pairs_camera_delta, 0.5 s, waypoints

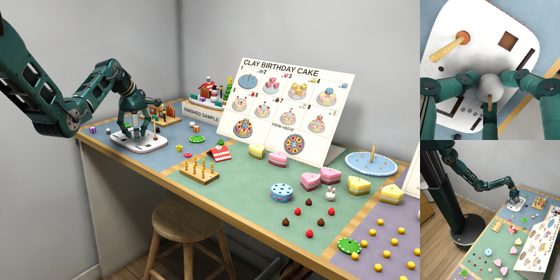R -255 -19 1166, 2 91 41, -69 30 -66, 30, tips 0 -23 152, 20 12 152, -20 12 152. Base. Camera 498, 0 -91 -41

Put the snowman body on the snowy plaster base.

position x=+0 y=+10 z=+5 rotation rx=+0.2 ry=+0.0 rz=+0.0 grip=+5 thumb thumb_x=+0 thumb_y=-3 thumb_z=+0 index index_x=+3 index_y=+1 index_z=+0 middle middle_x=-3 middle_y=+1 middle_z=+0
